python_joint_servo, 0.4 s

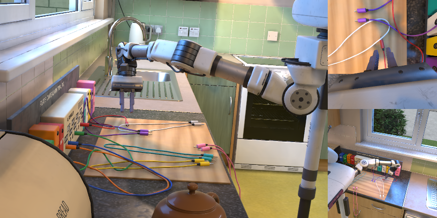R joints 12 106 112 53 74 108 -158, 764 -302 59, -6 46 -89, 99 15 1, 22. Torso joints 630. Base. Camera 705 1407 456, -4 -97 -22, -100 3 7
arm.servo_j([0.212, 1.851, 1.955, 0.931, 1.293, 1.891, -2.764])
arm.gripper.move(0.022)
torso.move(0.630)
base.move(0.000, 0.000, 0.000)

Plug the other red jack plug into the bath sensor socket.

arm.servo_j([0.143, 1.841, 1.958, 1.038, 1.294, 1.844, -2.812])
arm.gripper.move(0.019)
